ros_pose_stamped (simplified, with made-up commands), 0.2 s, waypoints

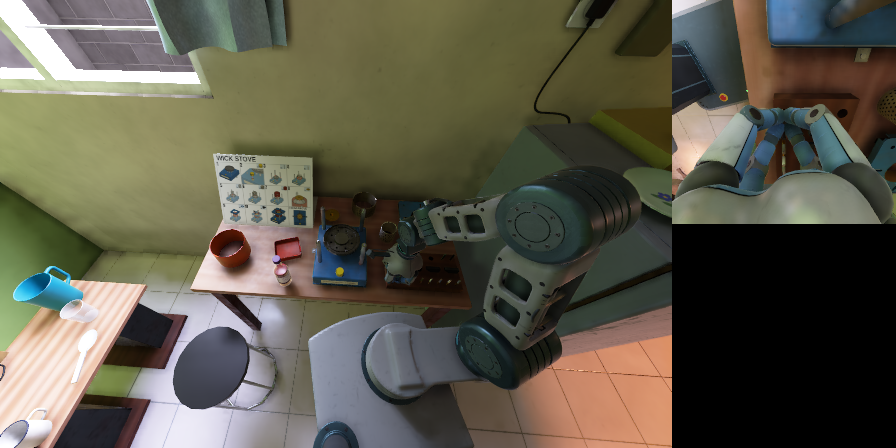R 299 -105 66, 1 0 -100, 51 -86 0, 3, tips 0 -10 159, 11 0 159, 0 12 159, -11 0 159. Base. Head -11 52. Camera 13 149 771, 60 -12 -79, -19 -98 0
pose: {position: {x: 0.2988, y: -0.1054, z: 0.0664}, orientation: {x: 0.965, y: 0.262, z: 0.002, w: 0.001}}
gripper: {position: 0.0032}
thumb: {thumb_x: 0.0000, thumb_y: -0.0101, thumb_z: 0.1588}
index: {index_x: 0.0110, index_y: 0.0000, index_z: 0.1586}
middle: {middle_x: 0.0000, middle_y: 0.0121, middle_z: 0.1587}
ring: {ring_x: -0.0109, ring_y: 0.0000, ring_z: 0.1590}
base: {forward: 0.0000, left: 0.0000, turn_left: 0.000}
head: {pan: -0.192, tilt: 0.912}

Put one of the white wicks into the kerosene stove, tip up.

pose: {position: {x: 0.2989, y: -0.1054, z: 0.0781}, orientation: {x: 0.965, y: 0.262, z: 0.002, w: 0.001}}
gripper: {position: 0.0000}
thumb: {thumb_x: 0.0000, thumb_y: 0.0032, thumb_z: 0.1512}
index: {index_x: -0.0049, index_y: 0.0000, index_z: 0.1480}
middle: {middle_x: 0.0000, middle_y: -0.0071, middle_z: 0.1476}
ring: {ring_x: 0.0077, ring_y: 0.0000, ring_z: 0.1474}
head: {pan: -0.190, tilt: 0.912}
